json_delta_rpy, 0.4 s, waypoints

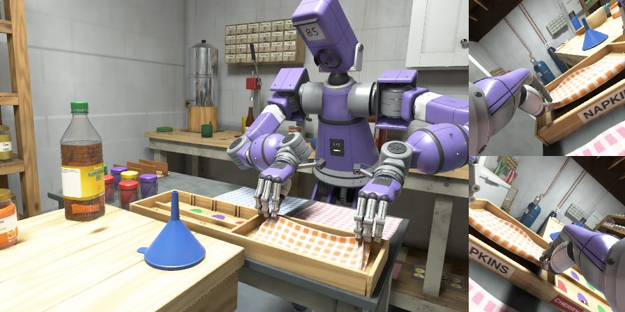R 612 23 56, 41 2 -91, 91 4 41, 0, tips 15 37 124, 23 48 125, 5 47 126, -13 47 122. L 611 234 56, 41 -1 -91, -91 2 -41, 0, tips 16 -43 122, 21 -57 125, 4 -53 124, -12 -51 121. Base. Camera 1295 364 333, -82 -54 -18, -55 83 3

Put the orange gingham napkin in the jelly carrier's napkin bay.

{"right": {"position": {"x": -2.2, "y": -0.6, "z": -0.2}, "rotation": {"roll": -0.1, "pitch": 0.5, "yaw": -0.2}, "thumb": {"thumb_x": 1.8, "thumb_y": 15.5, "thumb_z": -5.1}, "index": {"index_x": -2.5, "index_y": -9.1, "index_z": -3.8}, "middle": {"middle_x": -0.2, "middle_y": -4.7, "middle_z": -2.7}, "ring": {"ring_x": 0.0, "ring_y": -0.6, "ring_z": 0.2}}, "left": {"position": {"x": -2.3, "y": 0.1, "z": -0.3}, "rotation": {"roll": 0.0, "pitch": 0.2, "yaw": 0.0}, "grip": 0.01, "thumb": {"thumb_x": 0.8, "thumb_y": -8.2, "thumb_z": -3.0}, "index": {"index_x": -0.7, "index_y": 7.9, "index_z": -3.0}, "middle": {"middle_x": 0.5, "middle_y": 2.5, "middle_z": -1.4}, "ring": {"ring_x": 0.0, "ring_y": -0.4, "ring_z": 0.0}}, "base": {"forward": -0.1, "left": -0.4, "turn_left": 0.0}}
